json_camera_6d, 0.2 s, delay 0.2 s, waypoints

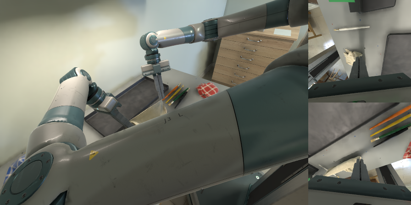R 37 -31 735, 22 92 33, 96 -27 11, 1. L -103 96 607, 52 61 59, -71 -6 70, 2. Base. Camera 1378, -5 -74 -67
{"right": {"position": [0.037, -0.031, 0.735], "rotation": [-0.190, -0.288, 0.939, 0.957, -0.269, 0.111], "gripper": 0.001}, "left": {"position": [-0.103, 0.096, 0.607], "rotation": [-0.466, 0.786, -0.406, -0.713, -0.062, 0.698], "gripper": 0.002}, "base": [0.000, 0.000, 0.000]}

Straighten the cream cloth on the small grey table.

{"right": {"position": [0.020, -0.019, 0.768], "rotation": [-0.187, -0.297, 0.936, 0.951, -0.293, 0.097], "gripper": 0.000}, "left": {"position": [-0.120, 0.108, 0.638], "rotation": [-0.461, 0.793, -0.398, -0.717, -0.069, 0.694], "gripper": 0.000}, "base": [0.000, -0.001, 0.000]}
